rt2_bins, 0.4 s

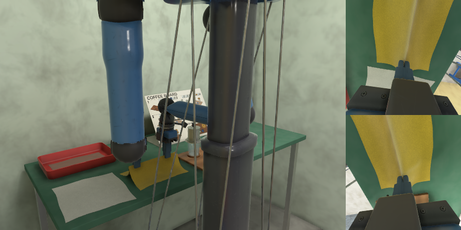R 288 -147 65, 1 0 -100, 99 -17 1, 2. L 312 9 65, 2 -1 -100, -99 17 -2, 2. Base. Camera -522 665 552, 67 -70 -26, -73 -69 -1

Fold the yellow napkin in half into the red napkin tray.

0 137 129 175 126 117 126 249 137 129 175 127 119 128 255 128 128 128
